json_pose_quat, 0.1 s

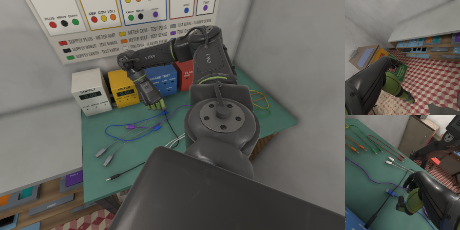R 300 -500 62, -9 -20 -98, -84 54 -3, 14, tips 17 26 107, 17 67 108, 7 43 74, -10 40 66, -21 39 60. L 332 326 259, 0 0 -100, -100 0 0, 96, tips 15 12 123, 21 -106 124, 4 -106 125, -13 -107 122, -28 -104 102. Base. Head -67 50. Camera 52 -72 576, 26 -60 -76, -92 -39 0
{"right": {"position": [0.300, -0.500, 0.062], "rotation": [0.089, 0.477, -0.872, 0.066], "gripper": 0.014, "thumb": [0.017, 0.026, 0.107], "index": [0.017, 0.067, 0.108], "middle": [0.007, 0.043, 0.074], "ring": [-0.010, 0.040, 0.066], "little": [-0.021, 0.039, 0.060]}, "left": {"position": [0.332, 0.326, 0.259], "rotation": [0.002, 0.707, -0.707, 0.000], "gripper": 0.096, "thumb": [0.015, 0.012, 0.123], "index": [0.021, -0.106, 0.124], "middle": [0.004, -0.106, 0.125], "ring": [-0.013, -0.107, 0.122], "little": [-0.028, -0.104, 0.102]}, "base": [0.000, 0.000, 0.000], "head": [-1.166, 0.864]}

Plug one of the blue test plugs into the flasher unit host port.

{"right": {"position": [0.313, -0.482, 0.043], "rotation": [0.096, 0.436, -0.894, 0.047], "thumb": [0.018, 0.026, 0.107], "middle": [0.006, 0.044, 0.074]}, "left": {"position": [0.333, 0.326, 0.258]}}
